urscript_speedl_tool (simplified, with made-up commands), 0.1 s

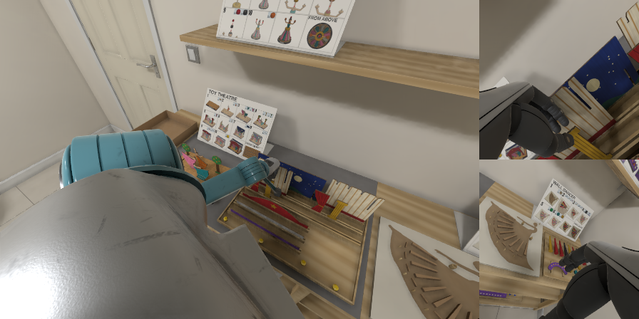R 483 413 -194, 0 100 0, 87 0 50, 96, tips 15 -12 123, 21 106 124, 4 106 125. L 121 576 466, 11 98 18, -51 20 -83, 12, tips 15 -33 124, 21 -60 125, 4 -61 125. Base. Head 60 45. Camera 1487, 0 71 70, 100 0 0

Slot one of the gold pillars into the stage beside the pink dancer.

right: speedl(in_tool([0.000, 0.000, 0.000, 0.00, 0.00, 0.00]), a=5)
right: rq_move(0)
right: set_thumb([0.000, 0.000, 0.000])
right: set_index([0.000, 0.000, 0.000])
right: set_middle([0.000, 0.000, 0.000])
left: speedl(in_tool([-0.004, 0.010, 0.063, 0.00, 0.00, 0.00]), a=5)
left: rq_move(231)
left: set_thumb([-0.001, -0.026, -0.001])
left: set_index([0.000, 0.031, 0.000])
left: set_middle([0.000, 0.024, 0.000])
set_base([0.000, 0.000, 0.00])
set_head([0.00, 0.00])
